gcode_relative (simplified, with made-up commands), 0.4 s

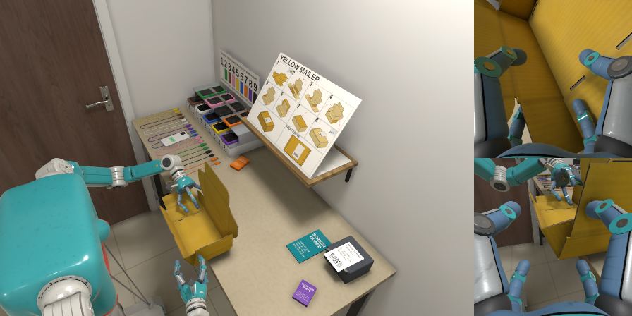R 363 -186 929, 23 97 -4, 69 -20 -69, 91, tips 0 -52 123, 52 0 123, 0 52 123, -52 0 123. L 494 88 900, 15 -87 -47, -97 -3 -25, 76, tips 0 45 123, 45 0 123, 0 -45 123, -45 0 123. Base. Camera 242 -761 1900, 35 67 -65, 89 -46 0

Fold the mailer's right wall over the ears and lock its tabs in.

T1 G91 G1 X-0.9 Y30.1 Z7.6 A-12.0 B0.2 C1.9 S90.7
T2 G91 G1 X0.0 Y0.0 Z0.0 A0.0 B0.0 C0.0 S61.3
T2 M100 (middle) 0.0 1.2 -0.5
